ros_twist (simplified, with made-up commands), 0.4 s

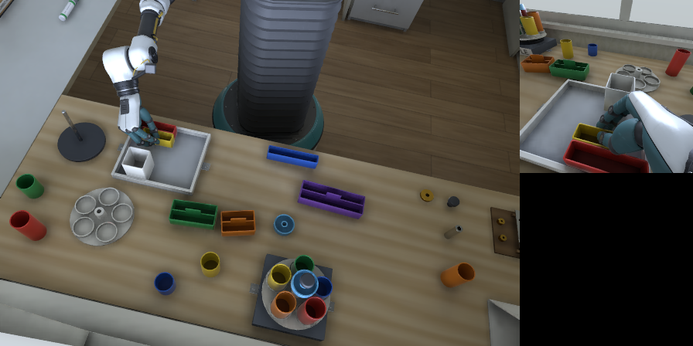R 534 -431 798, 20 49 -85, 95 -32 3, 1, tips 15 38 124, 24 54 126, 6 55 125, -10 43 56, -22 42 51. Base. Camera 1139 -243 1737, -46 10 -88, 6 99 8

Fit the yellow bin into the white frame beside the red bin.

twist: {linear: {x: 0.000, y: 0.000, z: 0.000}, angular: {x: 0.00, y: 0.00, z: 0.00}}
gripper: {position: 0.015}
thumb: {thumb_x: 0.000, thumb_y: -0.015, thumb_z: 0.001}
index: {index_x: -0.001, index_y: 0.015, index_z: 0.000}
middle: {middle_x: 0.000, middle_y: 0.015, middle_z: 0.001}
ring: {ring_x: 0.001, ring_y: -0.002, ring_z: 0.013}
little: {little_x: -0.001, little_y: -0.003, little_z: 0.008}
cmd_vel: {linear: {x: 0.000, y: 0.000}, angular: {z: 0.000}}
